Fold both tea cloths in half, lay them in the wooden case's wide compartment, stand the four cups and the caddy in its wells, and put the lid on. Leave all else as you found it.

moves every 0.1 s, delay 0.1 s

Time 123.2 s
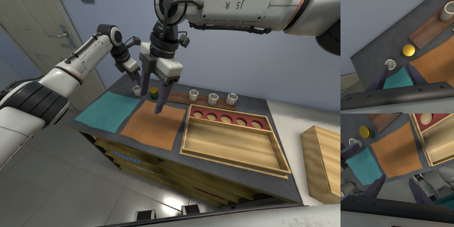C548 R478572325469595500556518419085e569508299 L451592386510594533568518429064e424544293

R462516524496528509492 L458501490496524515497
R462516524497527508500e474505502 L457502490495524515500
R463516524497527508492e471504501 L457502490495524515497
R463516525496528509500e470506500 L457501490495524514500
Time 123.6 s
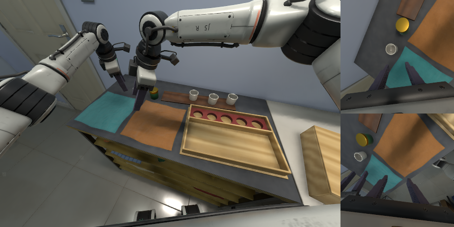C548 R461579335459591509516517403069e558511301 L433592382499597525532524408057e419542292

R463516525496528509492 L458501490495524514497
R467515523497528508500 L457501490496524515500
R471514520497527508493 L457501491496525515497
R478511516497526508500 L461502492495525515500
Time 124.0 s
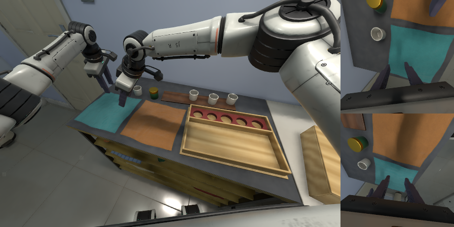C548 R445587346455587522472509404053e543515301 L413593377486597521491520402051e411541290

R484511513497524508500 L466503493495524515497
R484518512498516505500 L472503495495523514500e483500490
R482527512499508502500 L478505496496521513500
R483536511500503501500 L480510496497515509500
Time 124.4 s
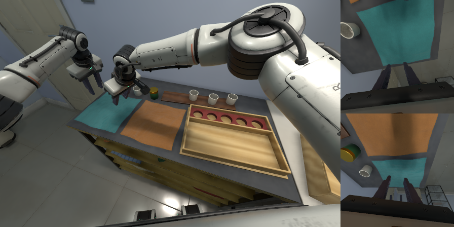C548 R437593353456584532442501419046e532519299 L398594374473594522453507412045e403542286

R488541508 L479517496498508504500
R494536504 L481528496
R498527501e496523500 L485537497
R500514500e502514501 L491535498
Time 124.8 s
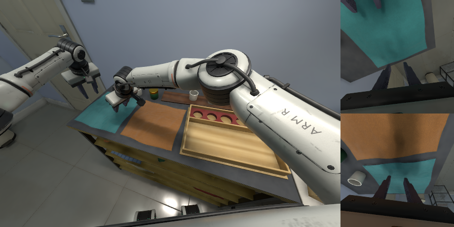C548 R431610356456583533440500420046e524532297 L389602373468592524439500420045e398546283

R500504500 L497526500
L500513500
hold
hold
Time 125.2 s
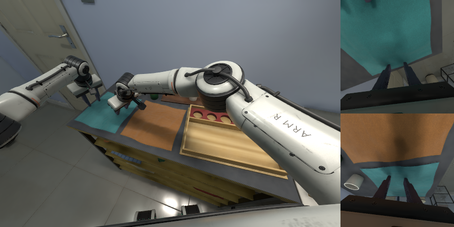C548 R431613356456583534440500420046e524536298 L386614372468592524440500420045e397552282

hold
hold
R500504501 L505504501500501501500
R501508502500501500500 L510508501
R501511502e500510499 L508510501
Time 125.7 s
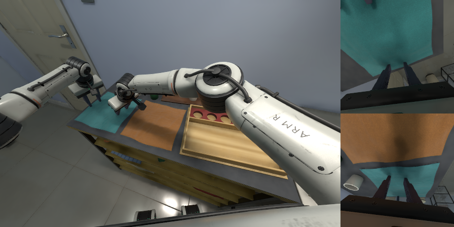C548 R431615356456583534439500421046e523538297 L389616372468591524439499421045e398552282

R500510501e500513500 L502510500
R500507500e501509500 L500507500
R500504500500500500497e500503500
L500503500500500499497
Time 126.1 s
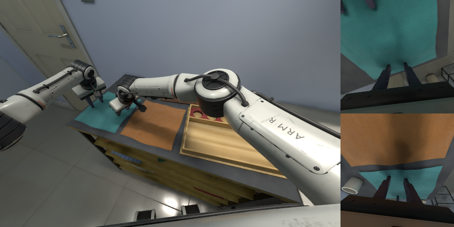C548 R431617357456583534439500421046e524540298 L389617373467591525439500421045e398553282

hold
R500504500500500500508
L500503500499500500509
hold
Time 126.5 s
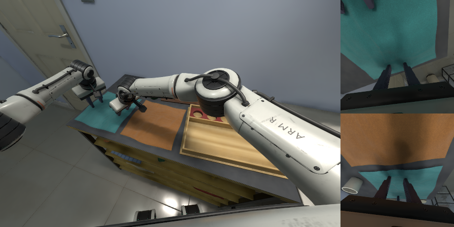C548 R431617357455583535439500421043e524540298 L389617373468591525439500421043e398553282

hold
hold
hold
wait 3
R499504500499500499494 L499504501500500500494
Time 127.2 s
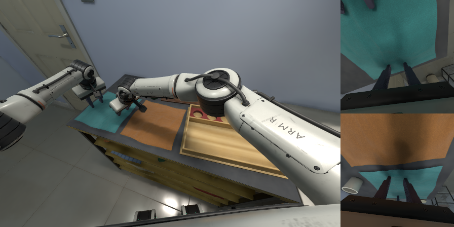C548 R431617357455583535439500421044e524540298 L389617373468591525439500421044e398553282

L499505501
hold
R499504501500500500494
hold
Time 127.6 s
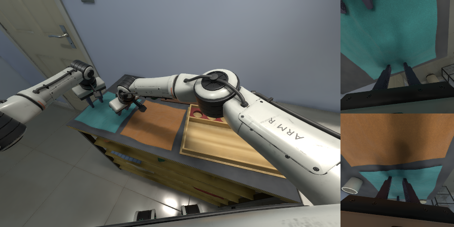C548 R431617357456583534439500421033e523540298 L389617373468591525439500421039e398553282

R500504500499500500494 L499505500500500500494
hold
R500504500500500500494 L499505500499500500494
hold
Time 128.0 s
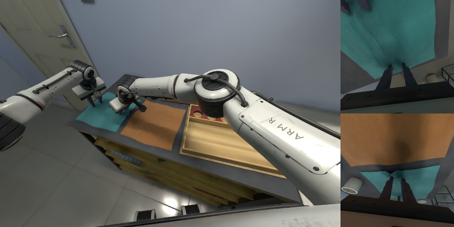C548 R431617357456583534439500421021e523541298 L389617373467591525439500421027e398553282

R500504500499500499494 L499505500499500500494
hold
R500504500500500500494 L498505499500500500494
hold
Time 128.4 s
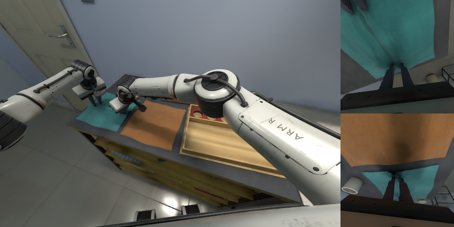C548 R431617357456583534439500421010e523541297 L389617373468591525439500421016e399553283

R500504500499500499497 L498505499499500500494
R500504500499500499500
R500504500500500499497 L499505500499500500497
hold
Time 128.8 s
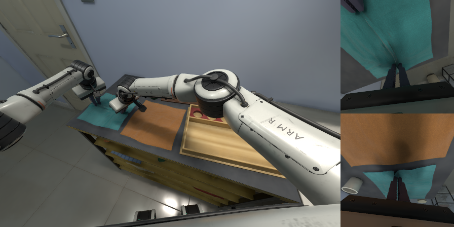C548 R431617357456583534439500421002e523540298 L389617373468591525439500421006e398553282

L499505500499500500497
hold
L499505500
R500503500499500500504 L499503500
R500495500 L499495500500500500497
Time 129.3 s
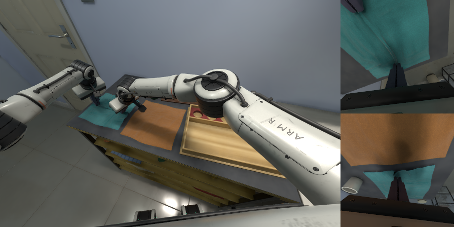C548 R431617357456583535439500421002e523540298 L389617373468591525439500421002e399553282

R500484500 L499484500
R500470500 L499469500
R501461499 L500459500500500500504
R501451500 L500450500e498474503
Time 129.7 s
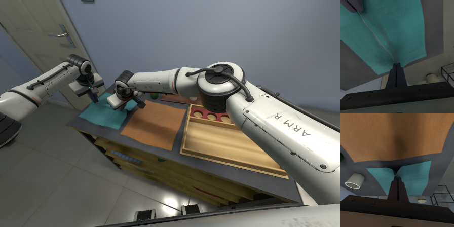C548 R431610357456583534439500421002e525536298 L389610373468591525439500421002e397550282

R501444500 L501444500
R506441500 L506441498
R515444500500499499500 L514445496500499499500
R531456500502493498500 L530456494502493498500
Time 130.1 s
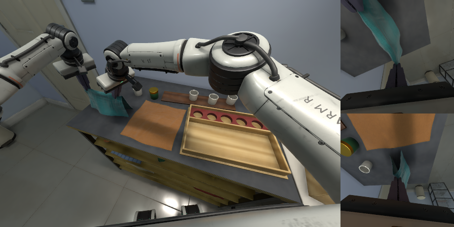C548 R432586357456583534439500421002e528523298 L390586372468591525439500421002e397539283

R546470500504488496500 L545470490504488498500
R556485501505486496500 L556485489505486497500
R561496500505486495500 L559496487505486496500
R563502500505486495500 L561502486505486496500e518503509
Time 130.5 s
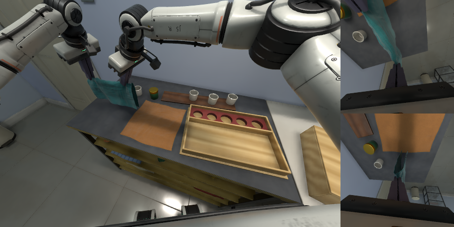C548 R451571357455583533451508413002e548513301 L408572368468591526451507413002e402534286

R563503500505486495500 L561502486505486496500
R563503500504486495500 L562501486505486496500
R562503500504486494500 L562501486505486495500
R563503500505486494500 L561501486505486496500
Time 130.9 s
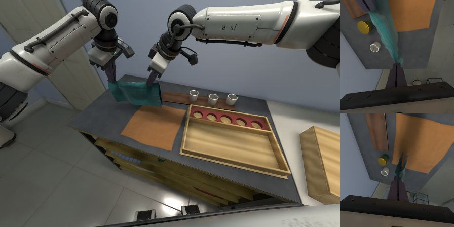C548 R478572357454584530471518406002e575513300 L436572362467591526471517406002e412537290

R563503500505486495500e527506493 L560501486505486496500e526450503
R562502500505486495500e544512481 L561501486506486496500e528441500
R562501499505486496500e544515479 L561499484506483494500e539462501
R562502500505487496500 L560499486505485495500e545484501
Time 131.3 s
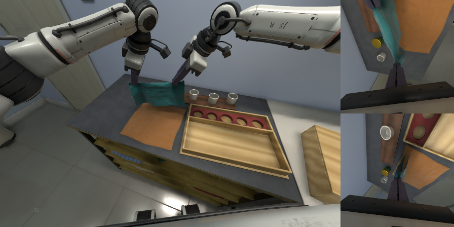C549 R506571356455585527493527404002e597517292 L463572356466590528492526404002e426524293

R555503501504488496500 L553502488504487496500e544491499
R542501500504490496500 L541501491504490497500
R530500500503493497500 L529500493503494498500
R515501501 L514501497502497498500
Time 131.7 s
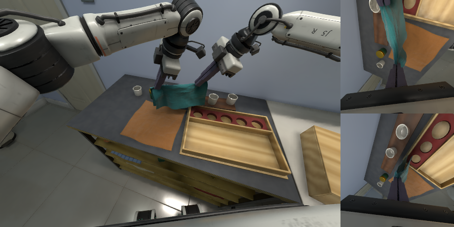C548 R531572356454586525513534407002e611522282 L487573350466590527513533407002e447520292

hold
R500500500500500499500
hold
R500500500
